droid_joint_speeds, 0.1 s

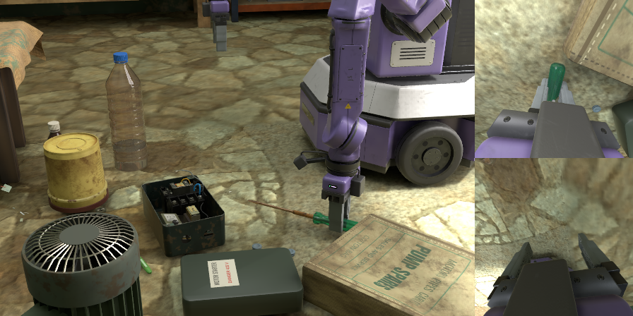R joints 127 44 58 108 85 93 -154, 477 -178 284, 0 0 -100, 0 -100 0, 94. L joints 133 31 -26 125 43 0 60, 284 430 28, -1 1 -100, 60 80 0, 24. Torso joints 12. Camera 619 1444 661, -11 -90 -42, -99 12 -1

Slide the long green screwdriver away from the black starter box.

[0.00, 0.00, 0.00, 0.00, 0.00, 0.00, 0.00, 0.00, 0.00, 0.09, 0.09, 0.25, -0.66, 0.33, -0.60, 0.80, 0.000]
